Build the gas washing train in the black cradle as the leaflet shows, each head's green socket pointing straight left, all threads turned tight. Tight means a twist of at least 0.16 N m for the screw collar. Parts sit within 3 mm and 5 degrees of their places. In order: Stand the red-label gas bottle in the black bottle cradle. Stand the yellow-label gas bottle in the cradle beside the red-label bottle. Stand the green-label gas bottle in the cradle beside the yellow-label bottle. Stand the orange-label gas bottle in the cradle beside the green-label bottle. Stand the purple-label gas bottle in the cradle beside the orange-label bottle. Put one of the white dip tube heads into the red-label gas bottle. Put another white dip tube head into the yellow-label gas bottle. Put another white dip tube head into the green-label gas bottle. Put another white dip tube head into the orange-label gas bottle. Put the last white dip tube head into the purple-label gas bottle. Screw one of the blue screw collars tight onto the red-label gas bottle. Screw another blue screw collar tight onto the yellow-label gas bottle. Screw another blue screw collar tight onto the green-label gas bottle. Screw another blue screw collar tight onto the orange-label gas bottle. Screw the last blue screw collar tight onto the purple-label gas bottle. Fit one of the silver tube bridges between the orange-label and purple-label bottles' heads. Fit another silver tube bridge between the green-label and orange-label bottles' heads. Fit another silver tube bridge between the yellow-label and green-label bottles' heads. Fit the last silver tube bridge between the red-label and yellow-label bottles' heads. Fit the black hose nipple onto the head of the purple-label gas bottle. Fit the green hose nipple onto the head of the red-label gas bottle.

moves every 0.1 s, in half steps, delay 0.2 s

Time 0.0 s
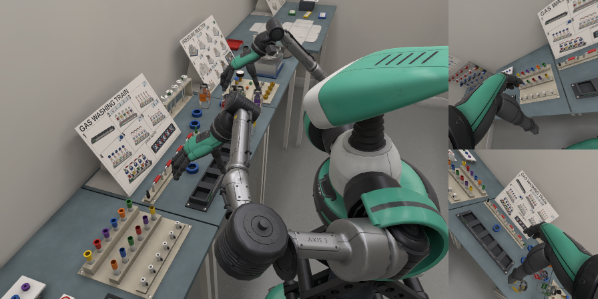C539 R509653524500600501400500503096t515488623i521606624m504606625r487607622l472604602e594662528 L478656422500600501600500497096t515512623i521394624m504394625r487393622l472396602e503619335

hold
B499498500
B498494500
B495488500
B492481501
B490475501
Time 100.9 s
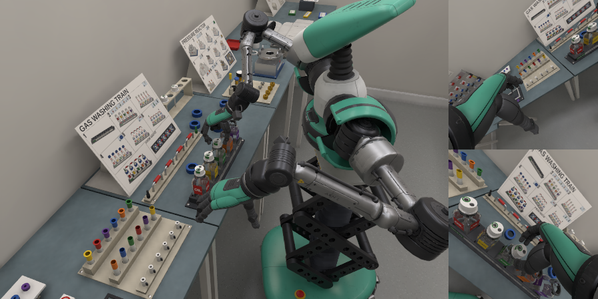C539 R488697506501600500402501518040t515519624i524574625m506574625r490541561l478540555e524621582 L496656380500600500593500464096t515512623i521394624m504394625r487393622l472396602e592644360

Rr500499503
Rr500500502
hold
R499484502500502500500i500501500m500501500r500501501
R498456507500506500500r500501501
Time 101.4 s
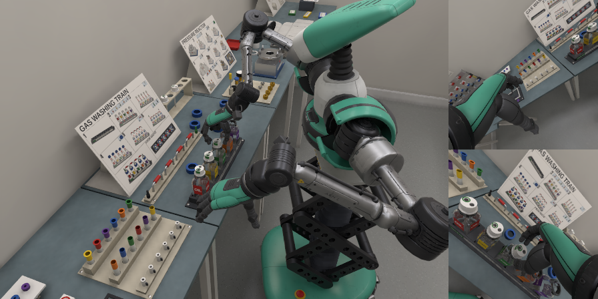C539 R488697506501600500402501518040t515519624i524574625m506574625r490539565l479539559e524621582 L496656380500600500593500464096t515512623i521394624m504394625r487393622l472396602e592644360

R487440530500510500500r500501501e529474524
R475444564500516500500
R461462592500520500500
R455486608500520500500
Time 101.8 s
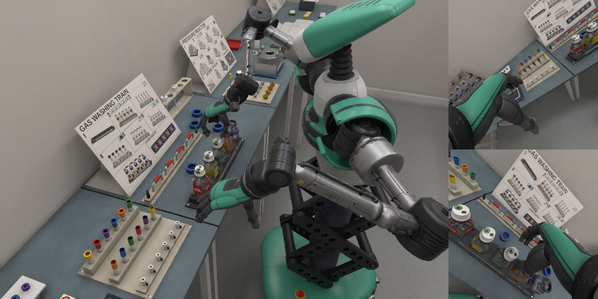C539 R485687511500600500403500525041t515519624i524575625m507575625r490540566l479539559e529617586 L496656380500600500593500464096t515512623i521394624m504394625r487393622l472396602e592644360

R452502615500518500500e551524557
R450508615500518500500e549522550
R452506613500518500500
R452506613502518500500
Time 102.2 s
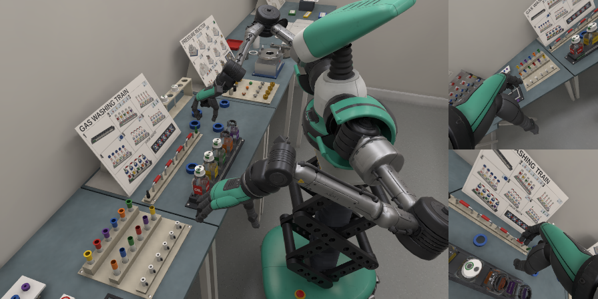C539 R476686533501600499407501537041t515519624i524575625m507575625r490540566l479539559e539621598 L496656381500600500593500464096t515512623i521394624m504394625r487393622l472396602e592644360

R452506613502520500500
R452506613500520502500e530518523
R452508613500518502500e525512517
R452506613500518502500
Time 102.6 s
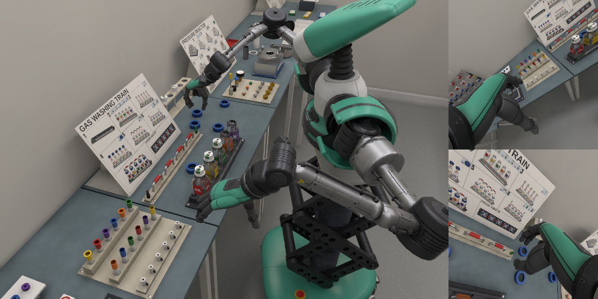C539 R466688556501600499413501549041t515519624i524575625m507575625r490540566l479539559e547626605 L496656381500600500593500464096t515512623i521394624m504394625r487393622l472396602e592644360

R453508610502518500500
R451504611502520501500
R451506611500518502500
R452506613500518502500e488502495
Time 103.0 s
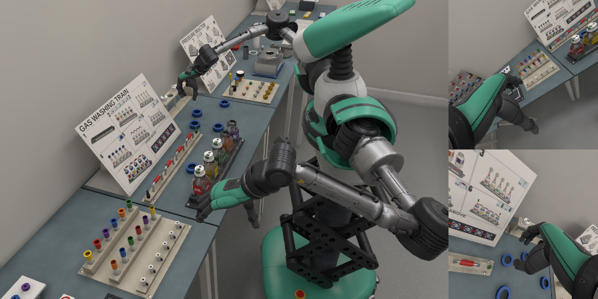C539 R456689578501600500420501560041t515519624i524575625m507575625r490540566l479539559e549629607 L496656381500600500593500464096t515512623i521394624m504394625r487393622l472396602e592644360

R452506613500518500500
R451504611500520502500
R451508609500520502500
R451506609502518501500
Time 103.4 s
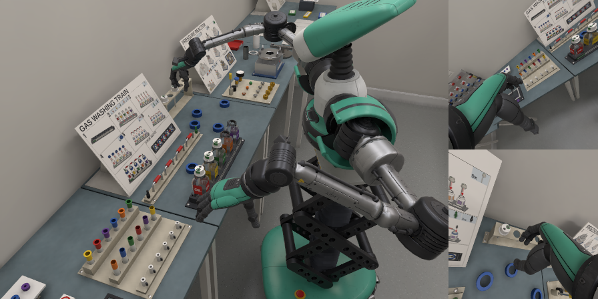C539 R446690601501600499428502570041t515519624i524575625m507575625r490540566l479539559e546630605 L496656381500600500593500464096t515512623i521394624m504394625r487393622l472396602e592644360

R460514588502514501500e459506475
R476530551502510501500
R490532519500506502500
hold
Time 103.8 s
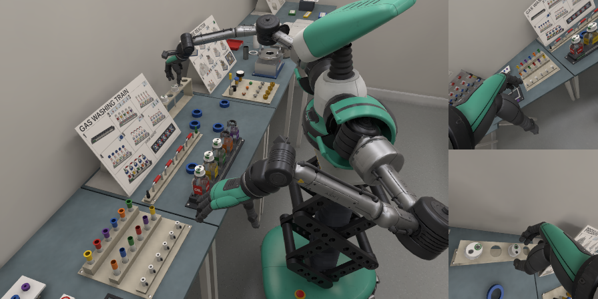C539 R438694619501600500436501577041t515519624i524575625m507575625r490540566l479539559e539632601 L496656381500600500593500464096t515512623i521394624m504394625r487393622l472396602e592644360

hold
R500500498
hold
hold
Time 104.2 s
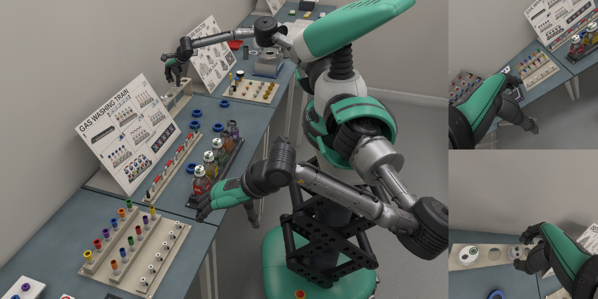C539 R438696619500600499437501577041t515519624i524575625m507575625r490540566l479539559e538633601 L496656381500600500593500464096t515512623i521394624m504394625r487393622l472396602e592644360

hold
R500510498t500503500i500498500m500498500
R499520496502500500500t500504500i500499500m500499500
R498526499t500508499i499496500m500497500r500500498l500500499
R498522499t500501500i500499500m500499500r500500501l500500501
